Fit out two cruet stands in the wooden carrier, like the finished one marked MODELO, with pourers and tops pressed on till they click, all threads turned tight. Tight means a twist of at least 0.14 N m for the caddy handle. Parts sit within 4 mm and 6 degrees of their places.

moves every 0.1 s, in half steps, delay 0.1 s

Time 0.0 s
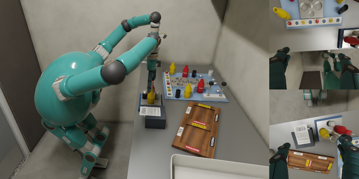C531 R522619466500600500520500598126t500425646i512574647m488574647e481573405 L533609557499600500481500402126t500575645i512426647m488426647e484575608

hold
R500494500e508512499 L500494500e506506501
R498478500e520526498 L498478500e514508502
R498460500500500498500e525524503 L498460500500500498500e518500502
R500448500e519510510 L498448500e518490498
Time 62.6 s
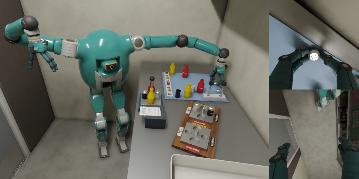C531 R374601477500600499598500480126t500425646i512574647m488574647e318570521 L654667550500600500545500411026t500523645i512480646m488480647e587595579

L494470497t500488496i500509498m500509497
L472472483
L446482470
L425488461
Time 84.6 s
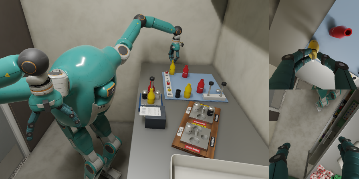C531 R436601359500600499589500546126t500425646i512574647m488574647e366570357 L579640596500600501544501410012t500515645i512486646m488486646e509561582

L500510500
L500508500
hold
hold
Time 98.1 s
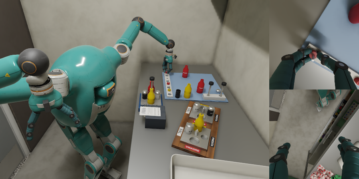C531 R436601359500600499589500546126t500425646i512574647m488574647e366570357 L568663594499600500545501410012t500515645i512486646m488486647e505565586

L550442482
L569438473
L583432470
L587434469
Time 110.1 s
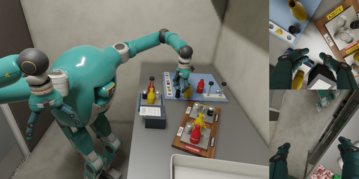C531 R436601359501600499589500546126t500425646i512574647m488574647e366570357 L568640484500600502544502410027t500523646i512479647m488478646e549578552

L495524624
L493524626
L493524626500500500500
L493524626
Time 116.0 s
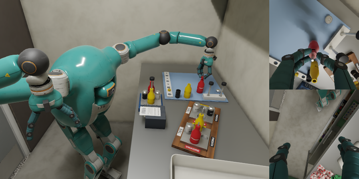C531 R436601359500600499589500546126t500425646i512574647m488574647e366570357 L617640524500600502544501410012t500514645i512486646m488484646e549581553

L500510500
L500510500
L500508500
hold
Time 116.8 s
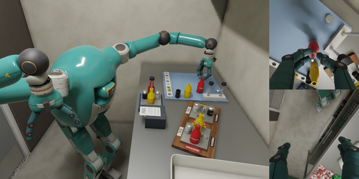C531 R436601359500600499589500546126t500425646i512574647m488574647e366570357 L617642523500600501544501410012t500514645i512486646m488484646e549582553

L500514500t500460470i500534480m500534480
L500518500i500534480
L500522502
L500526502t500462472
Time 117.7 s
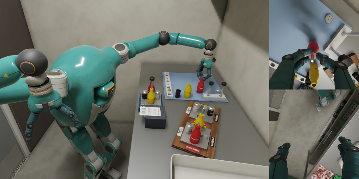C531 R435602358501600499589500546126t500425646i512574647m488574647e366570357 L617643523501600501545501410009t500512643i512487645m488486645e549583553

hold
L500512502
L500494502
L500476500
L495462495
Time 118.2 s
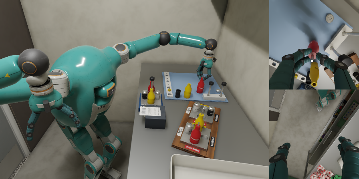C531 R436602359500600499589500546126t500425646i512574647m488574647e366570357 L617642523500600502544502410009t500512644i512486646m488485646e549582553

L483456474
L470460449
L459464428
L451468413
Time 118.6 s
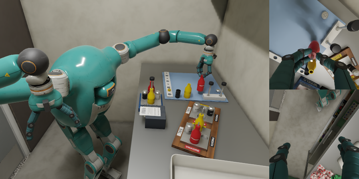C531 R436601359500600499589500546126t500425646i512574647m488574647e366570357 L613633516500600502544501410009t500512643i512486646m488485646e548580553

L446468402e509482475
L447468396
L455468393
L462470390
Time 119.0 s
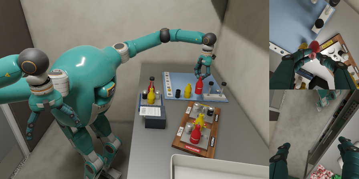C531 R436601359500600499589500546126t500425646i512574647m488574647e366570357 L602626495501600502544501410009t500512643i512486646m488485646e550576549

L472468385
L480468384
L488476385
L492486386
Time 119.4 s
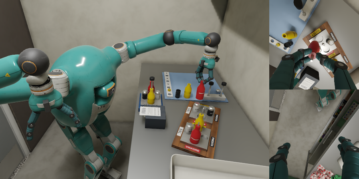C531 R436601359500600499589500546126t500425646i512574647m488574647e366570357 L597620470500600502544501410009t500512643i512486646m488485646e555575533

L494510404
L497534424
L500552452
L501556476
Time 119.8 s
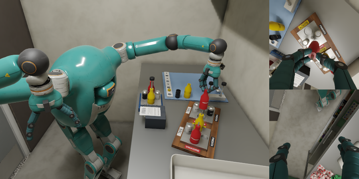C531 R436601359500600499589500546126t500425646i512574647m488574647e366570357 L596624450500600502544502410009t500512643i512486646m488485646e557577514

L501548490
L500532498
L498516500e500500504
L500506500
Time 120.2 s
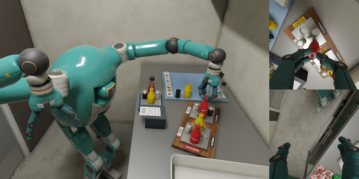C531 R436601359500600499589500546126t500425646i512574647m488574647e366570357 L596633448500600502544502410009t500512643i512486646m488485646e558581512

hold
hold
hold
L498504498504500501500
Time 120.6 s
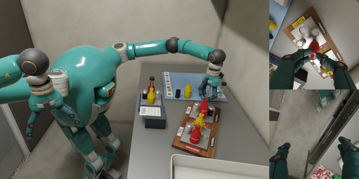C531 R436601359500600499589500546126t500425646i512574647m488574647e366570357 L596633448500600502544501410009t500512643i512486646m488485646e558581512

L498510496508500503500m500534481
L500512496508500501500
L500512498
L500512500
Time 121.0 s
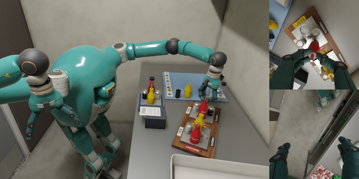C531 R436601359500600499589500546126t500425646i512574647m488574647e366570357 L596635448499600506544506411009t500512643i512486646m488485646e558582509

L500512500
L500512500
L500514500
L500514500
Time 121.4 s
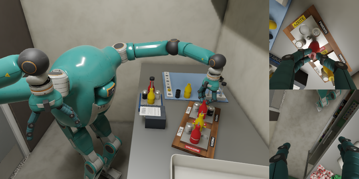C531 R436601359500600499589500546126t500425646i512574647m488574647e366570357 L596638448499600506544506411009t500512643i512486646m488485646e558583509

L500512500
L500508500
L500506500
hold
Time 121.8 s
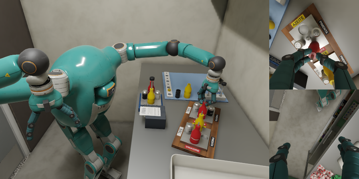C531 R436601359500600499589500546126t500425646i512574647m488574647e366570357 L596641448499600506544506411009t500512643i512486646m488485646e558584509

hold
Lt500479489i500519492m500519492
L500498500t500501500i500501500m500501500
Lt500501500i500499500m500499500
Lt500502500i500497500m500497500
Lt500502500i500497500m500497500
Lt500502500i500497500m500497500
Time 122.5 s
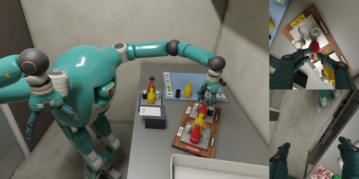C531 R436601359500600499589500546126t500425646i512574647m488574647e366570357 L596640448499600506544506411015t500515644i512483647m488483646e558584509

Lt500502499
hold
Lt500501500i500498500
L500484500t500503501
L498466500t500504502i500497500m500498500
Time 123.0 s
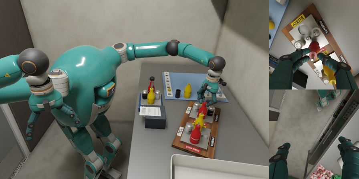C531 R436601359500600499589500546126t500425646i512574647m488574647e366570357 L596640448499600506544506411020t500518643i512481647m488480646e558584509

L493452509t500504501
L484448520t500503501
L467462544500502500500
L450486569498506500500
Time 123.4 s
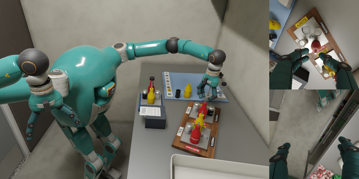C531 R436601359500600499589500546126t500425646i512574647m488574647e366570357 L594631450500600506544506411026t500522645i512478647m488479646e558580511

L440512588498506500500t500501500
L433528595498506500500
L434538601498506502500
L440540604498504502500e458494620
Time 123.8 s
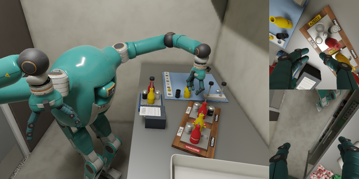C531 R436601359500600499589500546126t500425646i512574647m488574647e366570357 L581632467501600505541504409028t500523645i512478647m488478646e555579534

L449540607496504502500e447486613
L455540610498506502500
L464542613498506500500
L472540614498506500500
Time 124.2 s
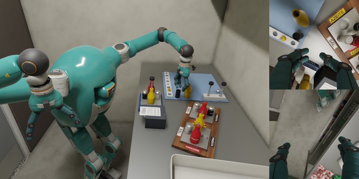C531 R436602359500600499589500546126t500425646i512574647m488574647e366570357 L569641490500600503537502407028t500523645i512478647m488478646e544577559

L477540612498506502500
L482538601
L484536585500504500500
L488534568500504500500
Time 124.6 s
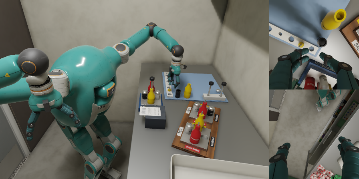C531 R436601359501600499589500546126t500425646i512574647m488574647e366570357 L564649513500600501534501406028t500523645i512478647m488478646e527573576

L493532543
L498528520
L501520506500500500500
hold
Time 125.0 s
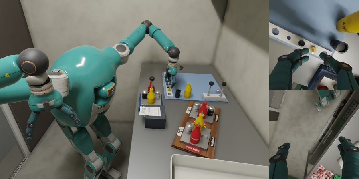C531 R436601359500600499589500546126t500425646i512574647m488574647e366570357 L562656523500600501532501405028t500523645i512478647m488478646e521570580

L500502500
hold
hold
L500512500
L498522500
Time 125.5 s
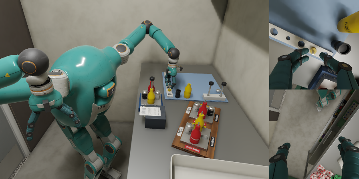C531 R436601359500600499589500546126t500425646i512574647m488574647e366570357 L562657524500600500532501405028t500523645i512478647m488478646e521571579

L498526500
L500526498
L500522500
L500516500t500496500i500504500m500504500
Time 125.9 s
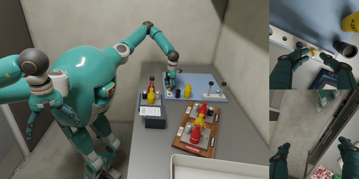C531 R436601359500600499589500546126t500425646i512574647m488574647e366570357 L562662523500600500532501405028t500523645i512478647m488478646e523572579

L500508500i500505500
L500504500t500496500i500505500m500504500
Lt500496500i500505500m500505500
Lt500496500i500505500
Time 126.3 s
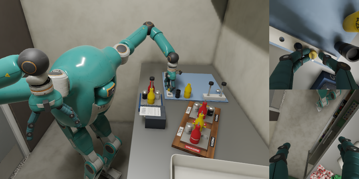C531 R436601359500600499589500546126t500425646i512574647m488574647e366570357 L562665523500600500532500405021t500520645i512482647m488482646e524572578

Lt500496500i500505500m500505500
Lt500501500i500501500m500501500
Lt500496498i500504498m500503498
Lt500491496i500507497m500507497
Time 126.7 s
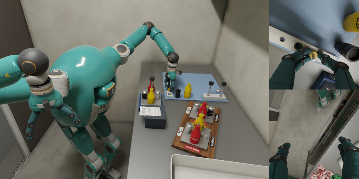C531 R436601359500600499589500546126t500425646i512574647m488574647e366570357 L562665524500600501532501405016t500518646i512485647m488485647e524572578

L502500500t500487495i500509497m500509497
L502484498i500509497
L505464495
L521450487m500509497
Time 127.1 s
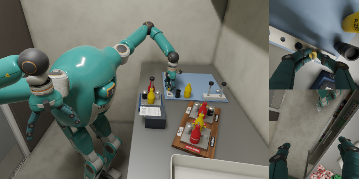C531 R436601359500600499589500546126t500425646i512574647m488574647e366570357 L562663523499600501532501405013t500515644i512486646m488485646e524572578

L539444477
L554438465
L565430458
L567432457
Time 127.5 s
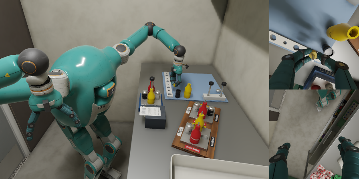C531 R436601359500600499589500546126t500425646i512574647m488574647e366570357 L571650518500600500532501405012t500515644i512486646m488485646e526572576

L566438460
L556450465
L547462470498500498500e530500466
L534482480
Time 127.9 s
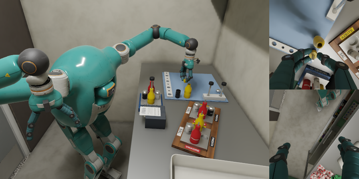C531 R436601359500600499589500546126t500425646i512574647m488574647e366570357 L585638510499600500532500405012t500515644i512486646m488485646e536576568

L521496487
L509506495
hold
hold
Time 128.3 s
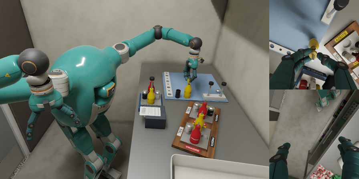C531 R436601359500600499589500546126t500425646i512574647m488574647e366570357 L589637507500600500532500405012t500515644i512486646m488485646e540575564

L500500500
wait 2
L504506501504500501500
L508510501506500503500
L508512501
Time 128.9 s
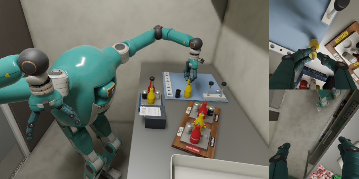C531 R436601359500600499589500546126t500425646i512574647m488574647e366570357 L589637507499600501532502405012t500515644i512486646m488485646e540576564

L504512501
L500510500
L500508500
L500508500
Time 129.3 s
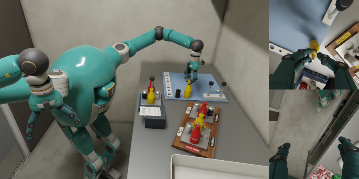C531 R436601359500600499589500546126t500425646i512574647m488574647e366570357 L590640508499600502532503405012t500515644i512486646m488485646e541577563

L500510500
L500510500
L500508500
hold
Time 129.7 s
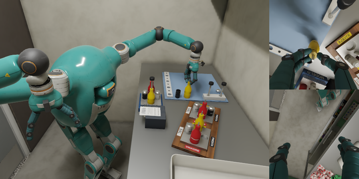C531 R436601359500600499589500546126t500425646i512574647m488574647e366570357 L590642508499600502532503405012t500515644i512486646m488485646e542577563

hold
hold
L500504500t500479490i500518492m500518492
L500510500t500466479i500529484m500529484
L500512500t500461472i500534480m500534480
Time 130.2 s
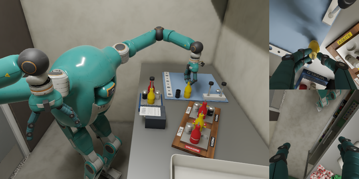C531 R436601359500600499589500546126t500425646i512574647m488574647e366570357 L590642508499600502532503405011t500514644i512487646m488486646e542577563

L500516500
L500520500
L500524502t500463474
L500528502t500463473i500533481m500533482
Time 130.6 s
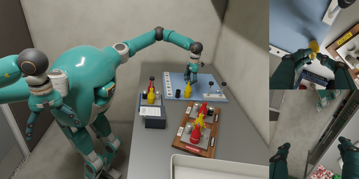C531 R436601359501600499589500546126t500425646i512574647m488574647e366570357 L590643507499600502532502405009t500513643i512487645m488486645e542577563

L500532502
hold
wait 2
L498510502
L498492502
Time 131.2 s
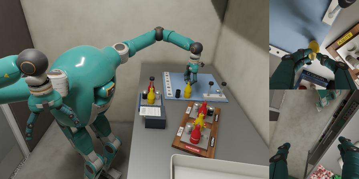C531 R435602359501600499589500546126t500425646i512574647m488574647e366570357 L590643507500600502532502405009t500512643i512487645m488486645e542578562

L502474498
L505460489
L512458466
L521466439
